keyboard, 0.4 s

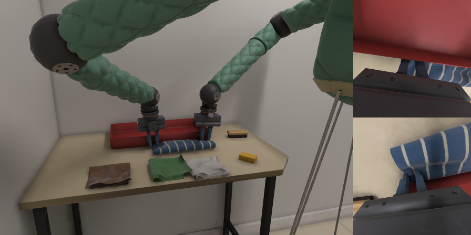R 124 402 1021, -8 100 -2, -97 -8 -21, 18. L -97 403 974, 7 100 1, 97 -7 22, 18. Base. Camera 417, 0 28 96, 100 0 0

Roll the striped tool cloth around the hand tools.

R> a4 s1 j1 x11 L> d5 w2 l2 x12
